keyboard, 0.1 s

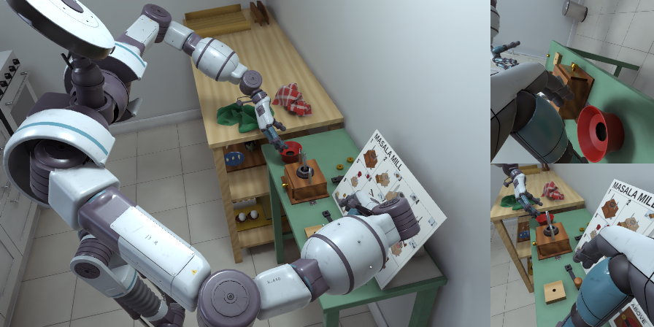R 177 919 826, -53 82 20, 36 0 93, 119, tips 21 -14 152, 30 130 154, 6 130 154. L 41 1007 1383, 60 80 -5, 7 0 100, 112, tips 21 8 153, 33 -124 155, 9 -124 154. Base. Camera 1111, -7 63 77, 99 11 0

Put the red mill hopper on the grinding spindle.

L> d2 f9 s2
